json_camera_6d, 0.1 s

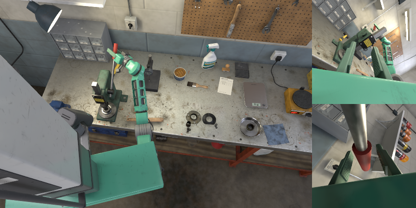R -284 -350 1474, -69 -60 41, -59 13 -80, 60. L -535 162 1386, 29 -92 28, 66 -2 -75, 40. Base. Camera 1553, -2 -45 -90
{"right": {"position": [-0.284, -0.350, 1.474], "rotation": [-0.423, 0.793, 0.438, -0.586, 0.130, -0.800], "gripper": 0.060}, "left": {"position": [-0.535, 0.162, 1.386], "rotation": [-0.692, -0.400, -0.601, 0.662, -0.021, -0.749], "gripper": 0.040}, "base": [0.000, 0.000, 0.000]}

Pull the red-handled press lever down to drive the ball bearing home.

{"right": {"position": [-0.286, -0.347, 1.457], "rotation": [-0.364, 0.795, 0.485, -0.610, 0.190, -0.769], "gripper": 0.032}, "left": {"position": [-0.535, 0.162, 1.386], "rotation": [-0.692, -0.399, -0.602, 0.663, -0.020, -0.749], "gripper": 0.040}, "base": [0.000, 0.000, 0.000]}
